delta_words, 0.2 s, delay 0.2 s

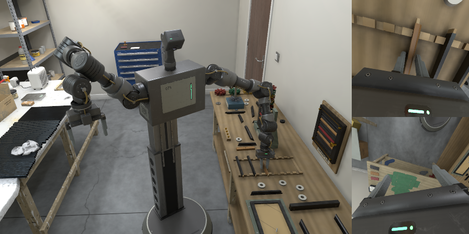R -354 551 842, 0 100 0, 86 0 50, 110. L 530 1198 1383, 0 98 -21, -100 0 0, 26. Base. Camera 2001, -2 49 87, 100 5 0

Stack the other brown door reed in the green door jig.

R right 0 L right 0 tipaway 0 close 26 B500500500
